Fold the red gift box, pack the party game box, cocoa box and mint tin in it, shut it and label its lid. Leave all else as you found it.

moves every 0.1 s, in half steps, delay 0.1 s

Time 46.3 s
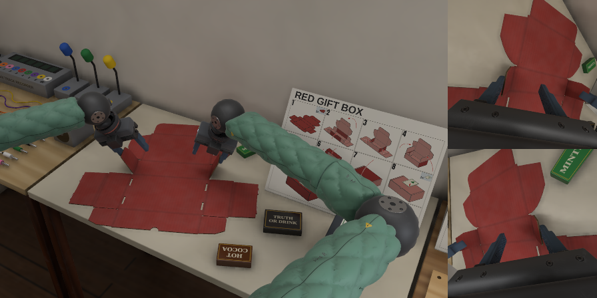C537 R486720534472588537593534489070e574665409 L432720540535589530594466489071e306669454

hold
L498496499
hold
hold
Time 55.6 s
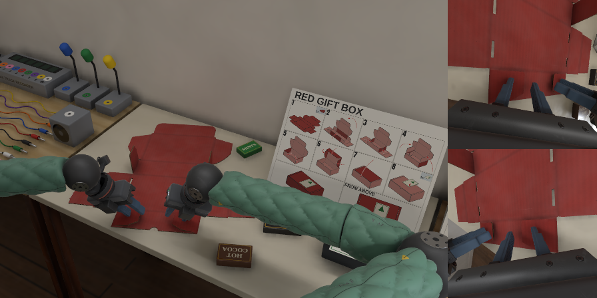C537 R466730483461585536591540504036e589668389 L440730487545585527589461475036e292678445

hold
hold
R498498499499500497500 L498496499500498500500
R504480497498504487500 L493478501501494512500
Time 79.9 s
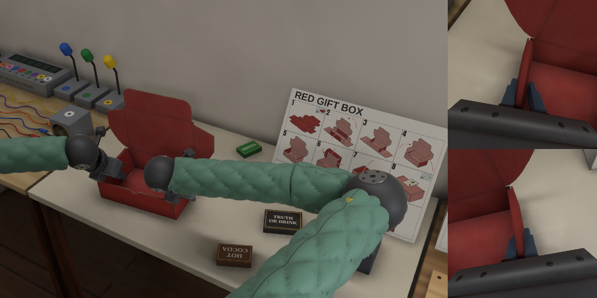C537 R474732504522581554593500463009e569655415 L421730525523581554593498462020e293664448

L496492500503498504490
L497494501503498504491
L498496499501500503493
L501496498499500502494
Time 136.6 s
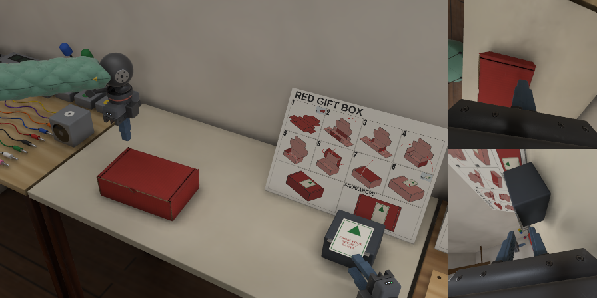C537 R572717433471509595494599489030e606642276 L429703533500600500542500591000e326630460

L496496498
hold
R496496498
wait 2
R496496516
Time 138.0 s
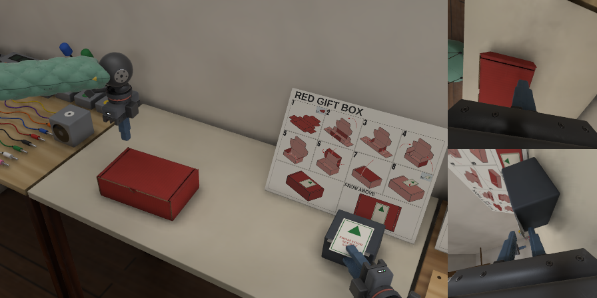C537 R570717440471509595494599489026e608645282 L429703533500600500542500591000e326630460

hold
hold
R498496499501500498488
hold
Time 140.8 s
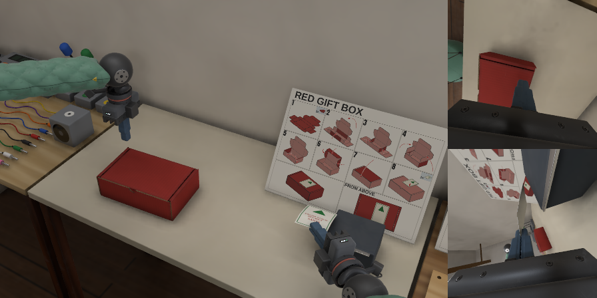C537 R547706452467507594494599491000e610649291 L429703533500600499542501591000e326630460

R383502549502492501500
R383500549502494501500
R383496549502496501500e497534628
R382494550e490534633
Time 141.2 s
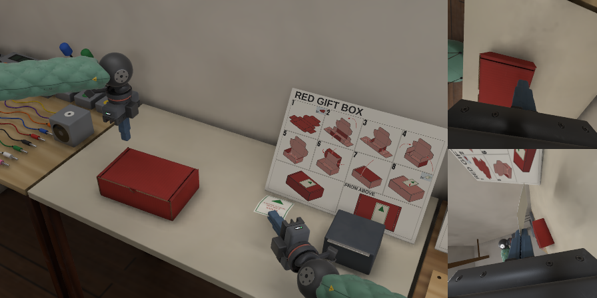C537 R521707464463505593493599492000e612658319 L429703533500600500542500591000e326630460

R385486550501498498500e484528632
R384488547e477530633
R384484547e469522638
R383486549498502499500
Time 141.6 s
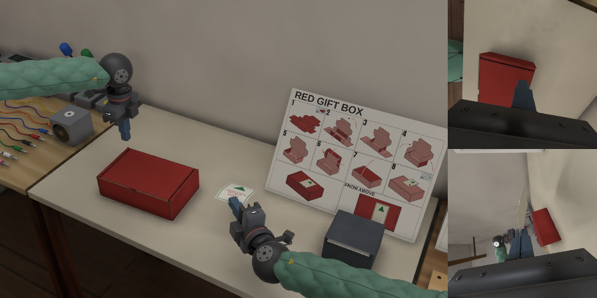C537 R498705475462505592494599492000e608663345 L429703533500600500542500591000e326629460

R385488550496506498500
R388490549496506498500
R385490550496506498500e437510643
R385492550496506498500e425506644
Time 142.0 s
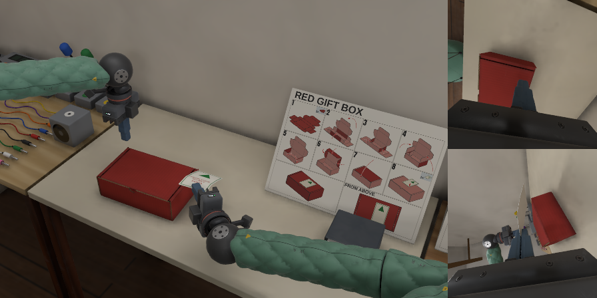C537 R475704486465507593494599490000e598665374 L429703533500600500542500591000e326629460

R388494549e420510632
R389498550e417514621 L506496494
R399518546e415508611 L539500478
R411536539e417504601 L579502458
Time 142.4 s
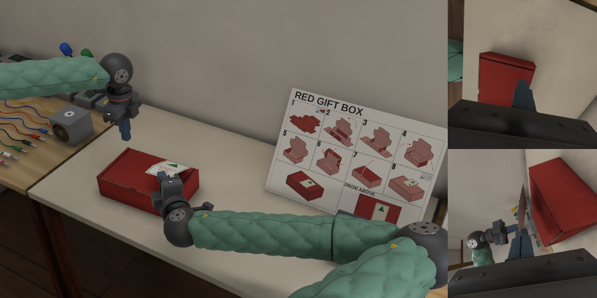C537 R453705497467509594495599489000e583666398 L432703532500600500542500591000e328629460

R447538522e441510564 L601506447
R481530506e472518526 L600512449
R499520497e489516508 L579538458
R497516496 L555564468503502499500
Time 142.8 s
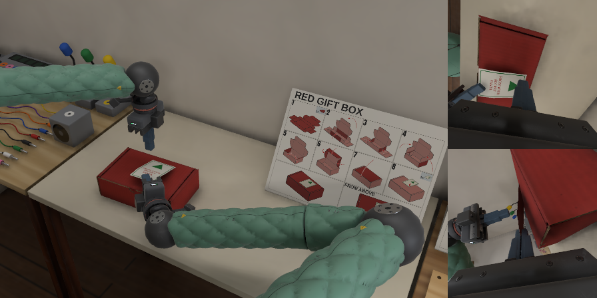C537 R446712500467508594494599489000e576668406 L451707522500600500542500591000e341630462

R496508498 L522562485e534538509
L506538494
L496518498
R499498497500500500512 L497512496
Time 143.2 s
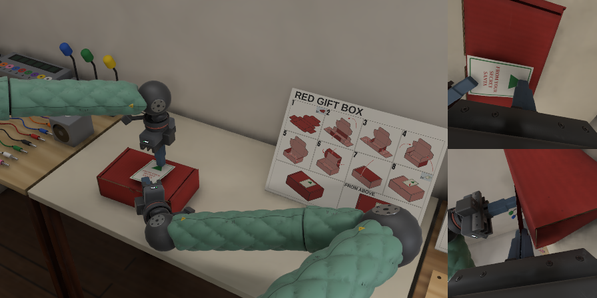C537 R446714500467508594495599489000e575668407 L454717520500600501543499590000e343634463

L498504499
hold
L498502499
R500496496
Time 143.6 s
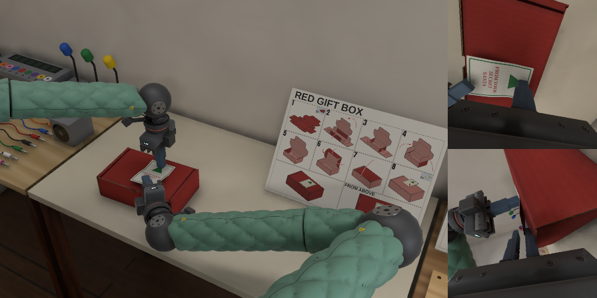C537 R446714500467508594494599489012e576669406 L454718520500600501543499590000e344635463

R504496480
R513494459
R521490427
R530482410500500500524 L496500498
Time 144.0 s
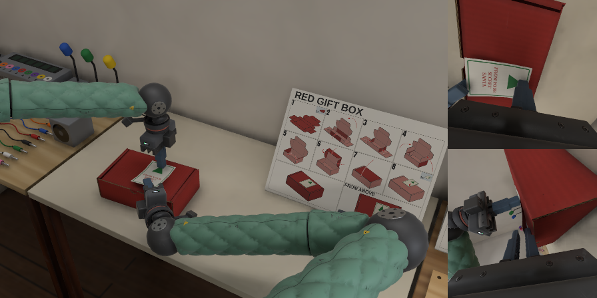C537 R448713495467508594494599489012e578669404 L454718520500600501543499590000e344635463

R528468413 L495488493
R522456430501500498540 L491476484
R518448441501500498540 L477474458
R515450447500500500540 L463484433
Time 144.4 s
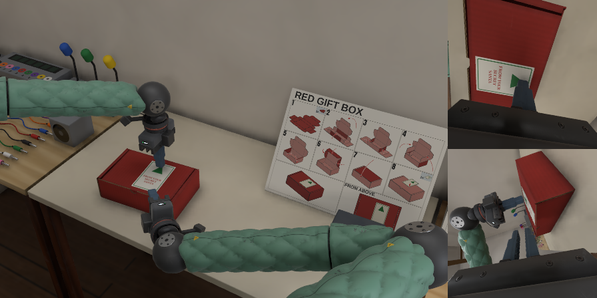C537 R454706478467509594495599489013e587666392 L453715517500600501543499590000e340633462

R508464464502500501540 L458498417
R501484485500500500525 L462512418
R498498499500500500500 L477522449
L490526481
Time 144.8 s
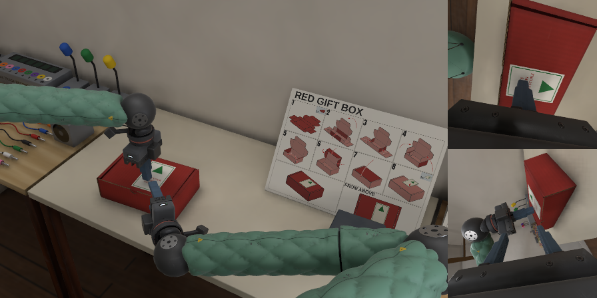C537 R455701473467509594495599489060e590664389 L445717502500600501543499590000e329632461

L499516497
hold
hold
L500492500
L502482508
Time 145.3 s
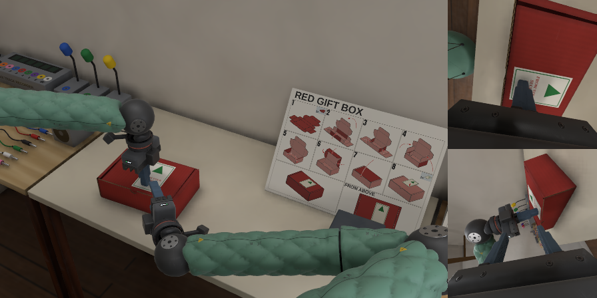C537 R455702473467508594495599489060e590664389 L445719502500600501543499590000e329632461

L515480535e536504508
L525490554e557510512
L520506543
L507516517500500500500
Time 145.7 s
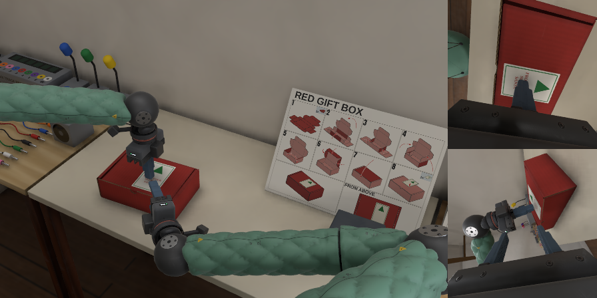C537 R455702473467508594495599489060e590664389 L449716508500600500543500590000e334632462

L496510503
hold
hold
L496500498
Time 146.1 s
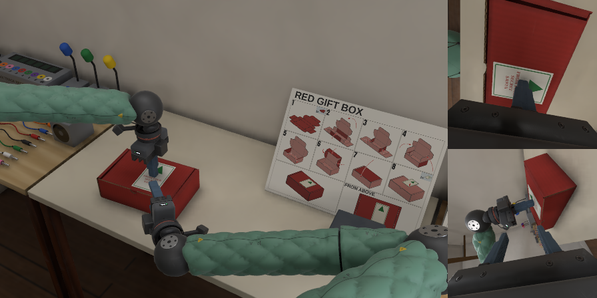C537 R455702473467508594495599489060e590664389 L450718511500600500543500590000e336633462

L498492499
L501482507
L513480534
L525490554
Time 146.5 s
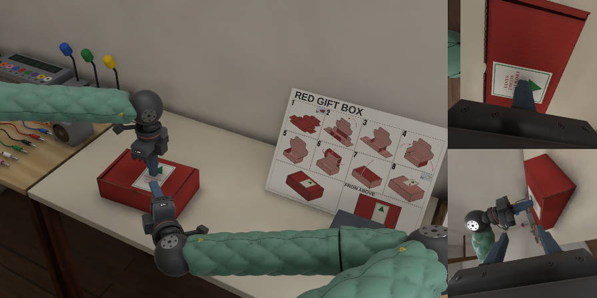C537 R455702473467508594495599489060e590664389 L450717512500600500543500590000e336633462

L521506541
L507516517
L497510501
L495502497
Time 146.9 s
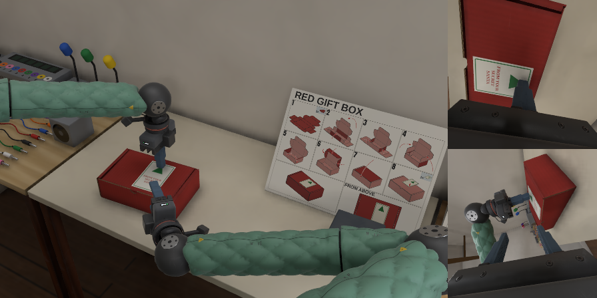C537 R456702473467508594495599489060e590664389 L454718520500600500543500590000e343635463

hold
L495496497
L493456496
L485416494500500500517
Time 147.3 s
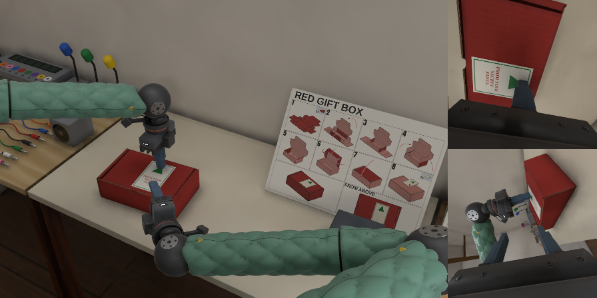C537 R455702473467508594495599489060e590664389 L454718520500600500543500590000e343635463

R497496496 L456402490
L422426481500500500535e438466485
L396452478
L388468476498500499528
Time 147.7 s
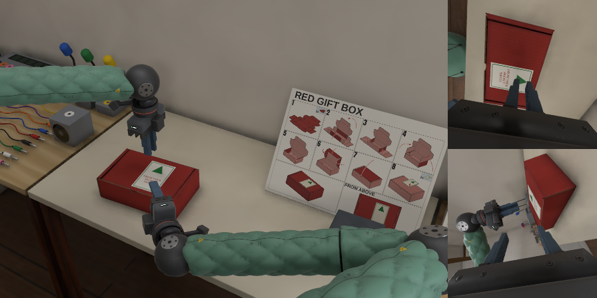C537 R455702473467508594495599489060e590664389 L445702518500600501543499590025e333626460

L385476477
L387478478500500500517
L385478477e411494466
L391476475
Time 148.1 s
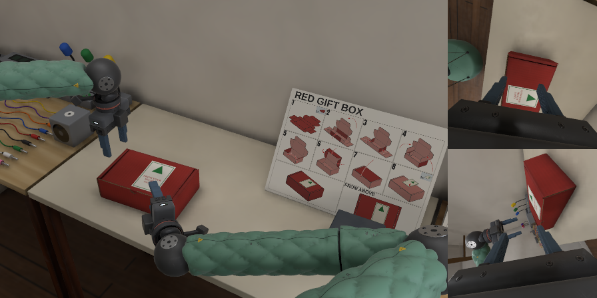C537 R455702473467508594495599489060e590664389 L423697514501600501543499590070e312624454

L432482484
hold
L498498499
hold
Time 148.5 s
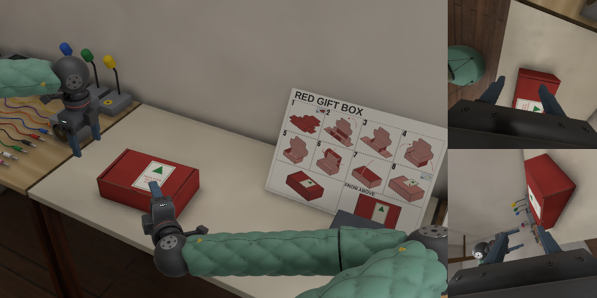C537 R455702473467508594495599489060e590664388 L408694511501600501543499590070e299622449

hold
hold
hold
hold
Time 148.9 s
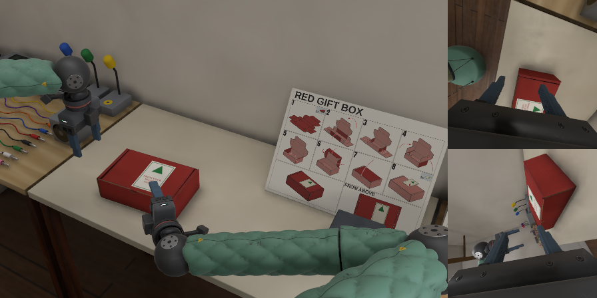C537 R455702473467508594495599489060e590664389 L408694511500600500543499590070e298622448

hold
hold
hold
hold
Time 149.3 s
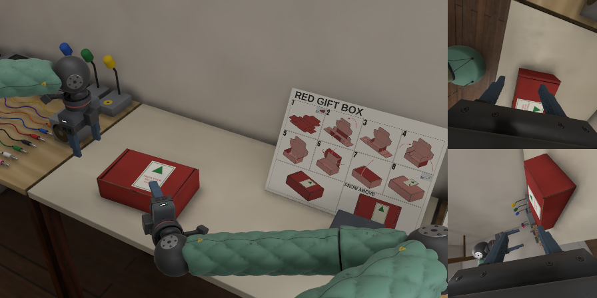C537 R455702473467508594495599489060e590664389 L408694511500600500543499590070e298622448

hold
hold
hold
hold
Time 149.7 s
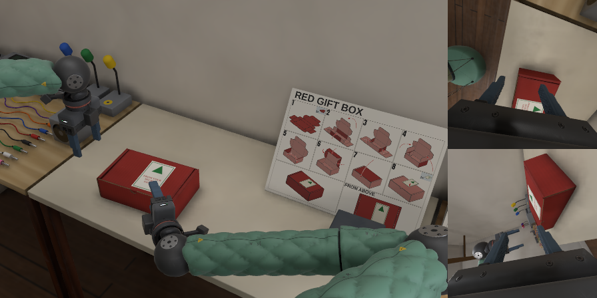C537 R455702473467508594495599489060e590664389 L408694511500600500543499590070e299622448

done
